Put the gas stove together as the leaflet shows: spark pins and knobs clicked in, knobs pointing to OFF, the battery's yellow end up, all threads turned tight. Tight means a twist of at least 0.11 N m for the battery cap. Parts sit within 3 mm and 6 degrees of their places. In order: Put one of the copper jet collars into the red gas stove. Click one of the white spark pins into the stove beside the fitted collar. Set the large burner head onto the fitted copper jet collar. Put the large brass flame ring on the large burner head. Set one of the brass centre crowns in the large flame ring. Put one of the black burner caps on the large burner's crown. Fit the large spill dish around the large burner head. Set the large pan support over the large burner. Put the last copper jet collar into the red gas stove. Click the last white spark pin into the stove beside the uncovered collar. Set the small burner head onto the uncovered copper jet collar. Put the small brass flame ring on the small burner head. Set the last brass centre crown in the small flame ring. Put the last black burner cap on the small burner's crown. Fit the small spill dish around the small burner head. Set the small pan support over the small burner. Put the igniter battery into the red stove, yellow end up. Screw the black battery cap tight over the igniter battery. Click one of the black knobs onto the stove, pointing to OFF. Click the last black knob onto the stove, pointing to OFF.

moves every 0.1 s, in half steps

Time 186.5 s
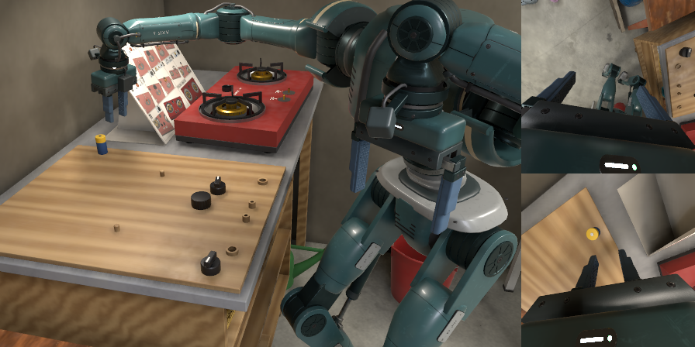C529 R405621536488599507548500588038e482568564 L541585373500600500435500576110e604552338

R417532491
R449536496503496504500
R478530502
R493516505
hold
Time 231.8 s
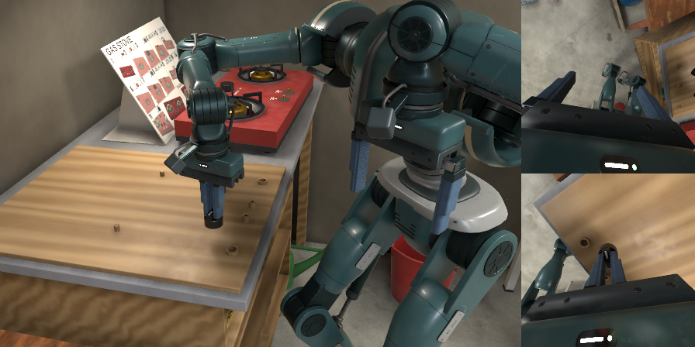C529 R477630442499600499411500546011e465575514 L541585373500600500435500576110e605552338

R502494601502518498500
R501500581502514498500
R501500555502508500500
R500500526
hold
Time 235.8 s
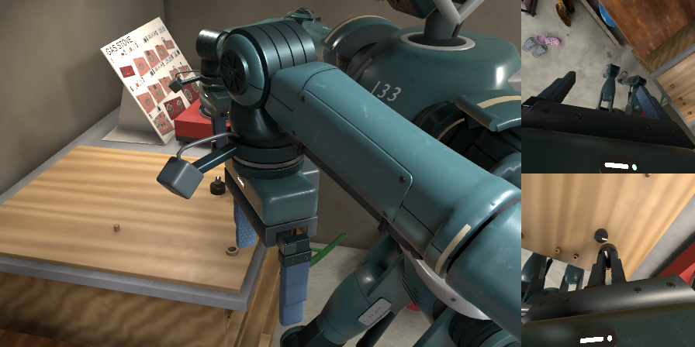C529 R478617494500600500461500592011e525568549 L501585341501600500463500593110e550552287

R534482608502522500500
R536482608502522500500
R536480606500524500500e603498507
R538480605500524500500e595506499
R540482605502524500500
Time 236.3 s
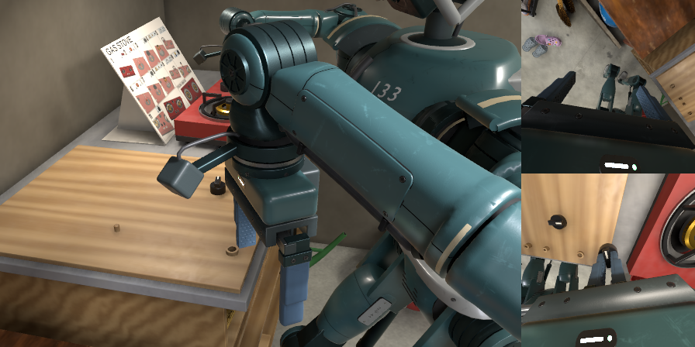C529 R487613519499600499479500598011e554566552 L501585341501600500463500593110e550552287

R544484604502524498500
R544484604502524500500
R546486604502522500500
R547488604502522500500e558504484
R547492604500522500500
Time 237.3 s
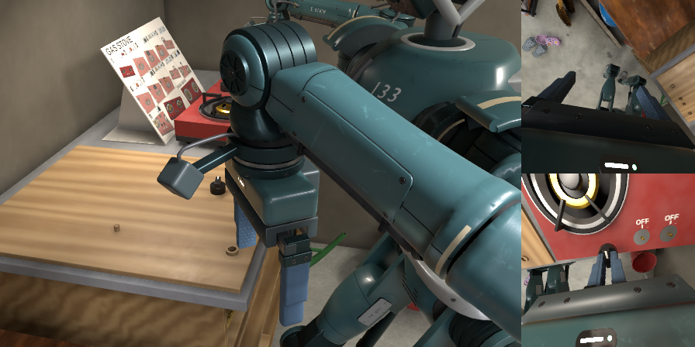C529 R512609574500600500519500598011e580566545 L501585341501600500463500593110e550552287

R552516597502514500500e502500500
R549522587500512500500e494500503
R532530562502510500500e496506503
R515534532502506500500
R504524512
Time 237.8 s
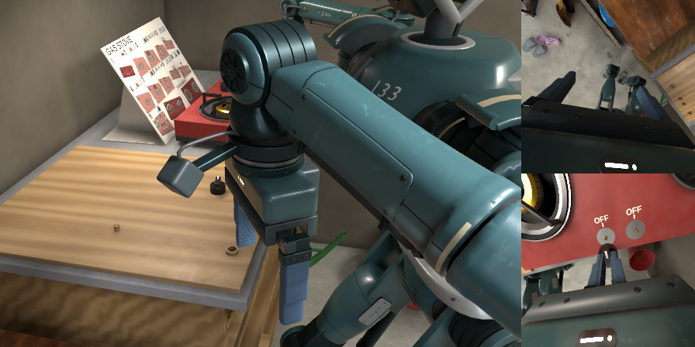C529 R523615593500600500529500596011e580567545 L501584341500600500463500593110e550551287

hold
hold
hold
R486504502
R474510504500498500500
R474516504
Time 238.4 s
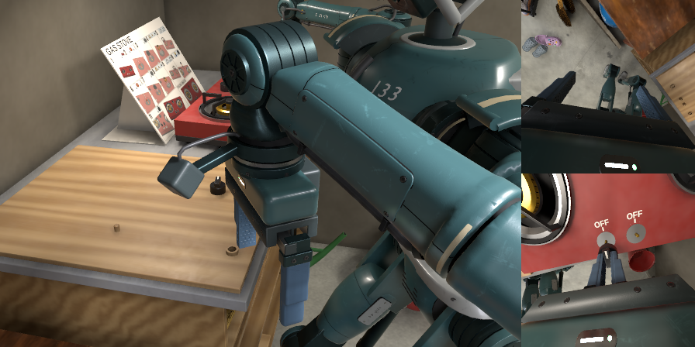C529 R521617593500600500528500596011e578567546 L501585341501600500463500593110e550552287

R482520503
R492518501
R496516501
R500516500
R500516500
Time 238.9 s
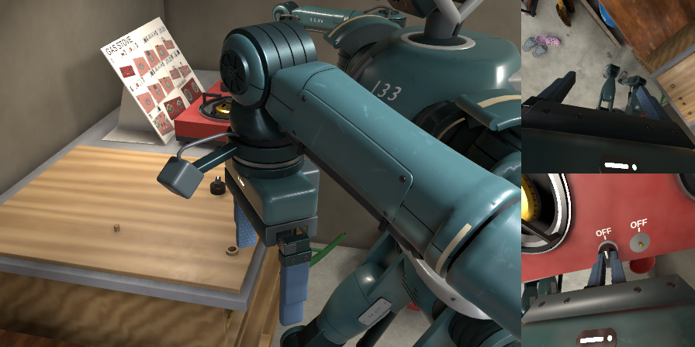C529 R518622594500600500528500596011e576568547 L501585341500600500463500593110e550552287

R500520500
R500518500
R500514500
R500520500
R500526500
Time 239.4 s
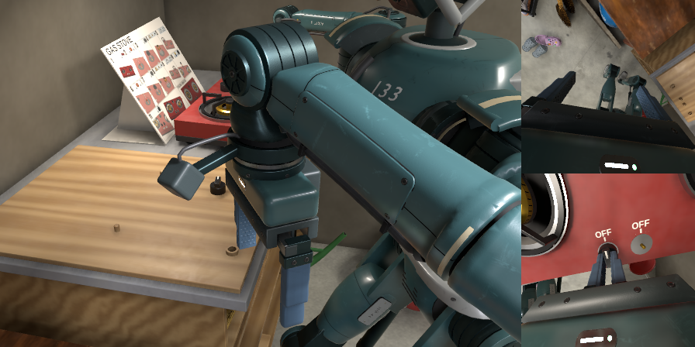C529 R518624594500600501528499596011e576568547 L501585341500600500463500593110e549551287

R500530500
hold
R500528500
R500518500e500512500
R500508500
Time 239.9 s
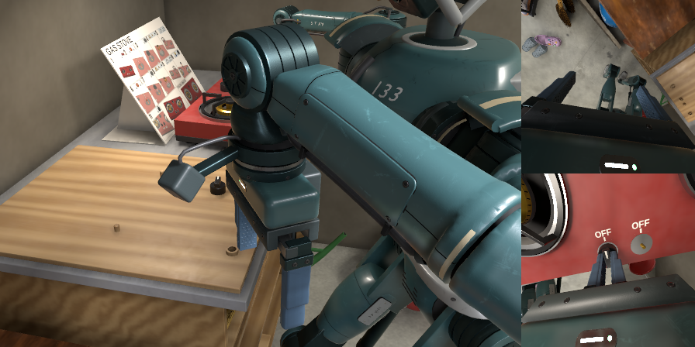C529 R518625594500600501528499596011e576568547 L501585340500600500463500593110e550552287

R498500498
R498494498
hold
hold
hold
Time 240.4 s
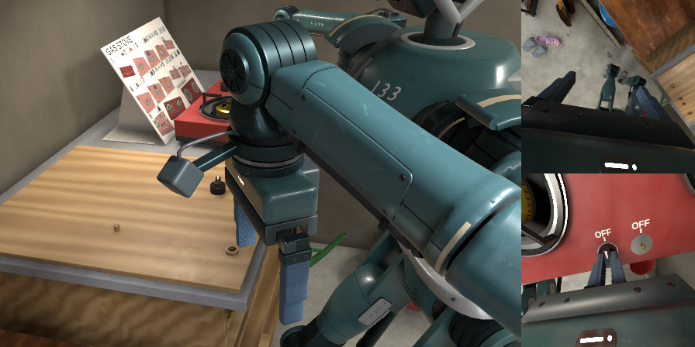C529 R518625594500600500528500596011e577569547 L501584341501600500463500593110e550552287

R498492498500498498510
R498492498500498498509
hold
R502502502
R502492500
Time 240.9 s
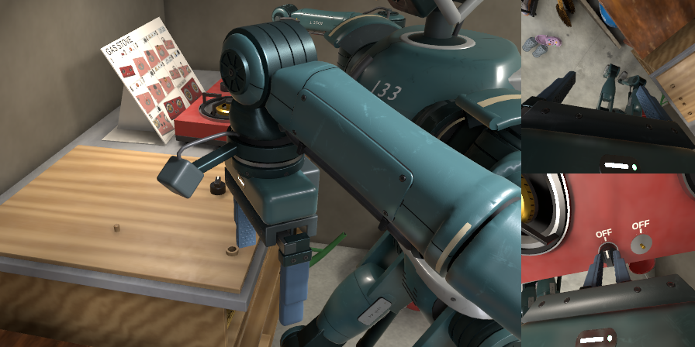C529 R518624594500600500527500596020e576568547 L501584341500600500463500593110e550551287

R500472498
R493460481500504500500
R480458451500510500500
R469464424500518500505e515498493
R463474409500524500500e510506496
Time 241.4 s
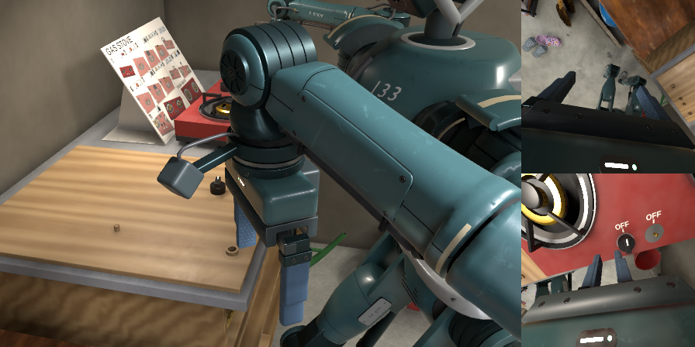C529 R513614582500600501536499593025e578566546 L501585341501600500463500593110e550552287

R462482403498528500500
R459488401498530500500
R459492401498534500500
R459496401500536500500e485500507
R462500403500538500500e477506510
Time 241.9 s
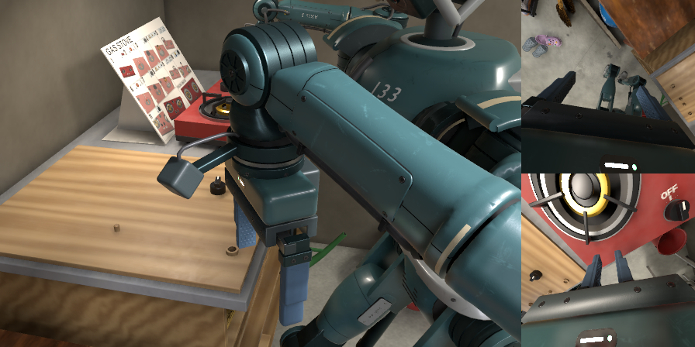C529 R503611556500600501562499579025e577566547 L501585341501600500463500593110e549552287

R462506407498538500500
R463510411498538500500
R463514413498538500500
R463514413498538500500
R465518412500538500500e448504515
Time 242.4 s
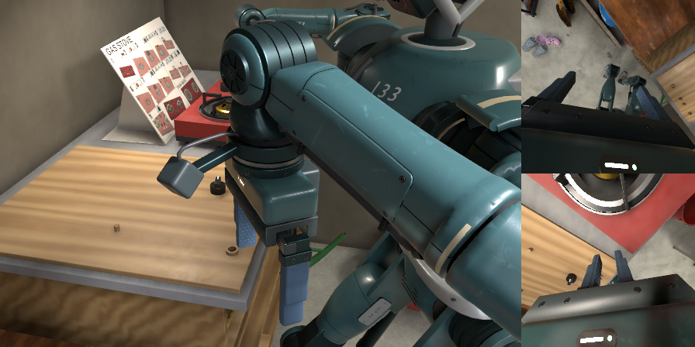C529 R493614533500600500585500553025e567566550 L501585341501600500463500593110e549552287

R465520412500538500500
R463522413500538500500
R463526409498538500500
R462526407498536500500
R462526405500536500500
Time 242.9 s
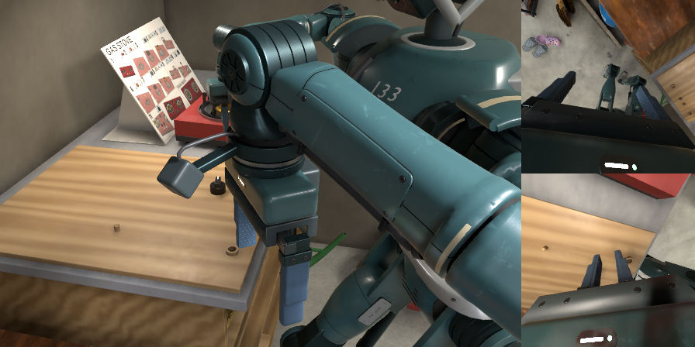C529 R483620509501600500597499523025e547566552 L501585341500600500463500593110e549552287

R462528405500534500500
R462534407500530502500
R465542412498528502500
R475546433498522500500
R486544464500514500500
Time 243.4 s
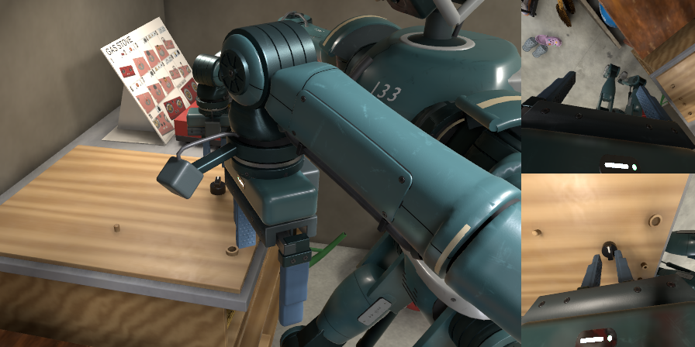C529 R475631487500600500600500499025e521570547 L501585341501600500463500593110e549552287

R494532487500508500500
hold
hold
hold
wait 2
R500500502
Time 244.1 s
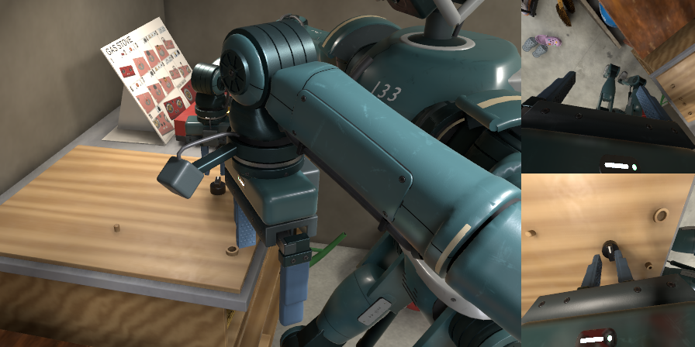C529 R474634487500600500600500496025e519571546 L501585341501600500463500593110e549552287

hold
hold
hold
R504516497500502500500
R507530493500506500500
R507532493
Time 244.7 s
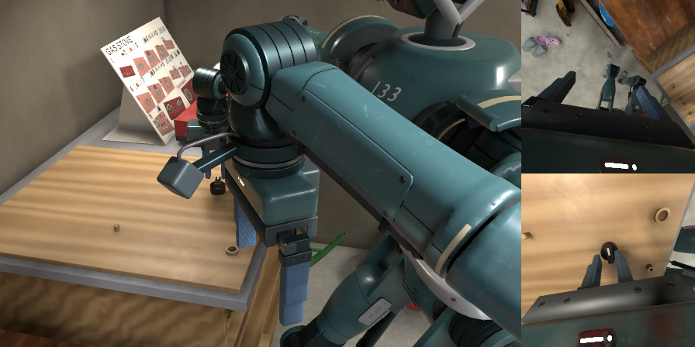C529 R475637486500600500600500494025e519572546 L501585341501600500463500593110e549552287

R504524497
R502514500
hold
hold
R500498500500500500475
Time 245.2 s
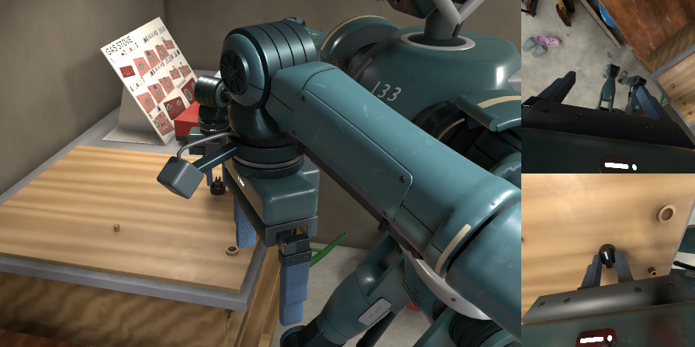C529 R475640486500600500600500494025e518572546 L501585341501600500463500593110e549552287

hold
hold
hold
hold
hold
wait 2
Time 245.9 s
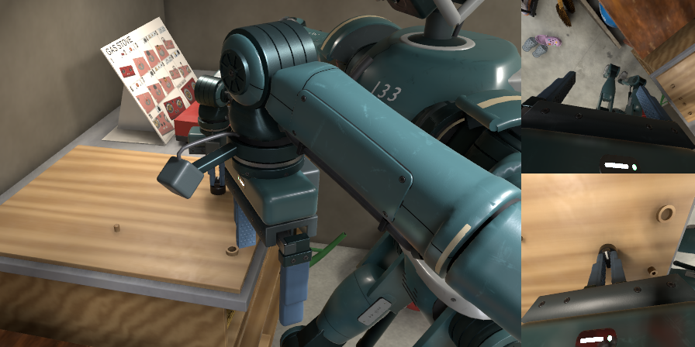C529 R475640486500600500600500494011e518572546 L501585341501600500463500593110e549552287

R501480508500498500500
R506458523500496500500
R517446552500490500500
R526446581500482500500
R532450596500476500500
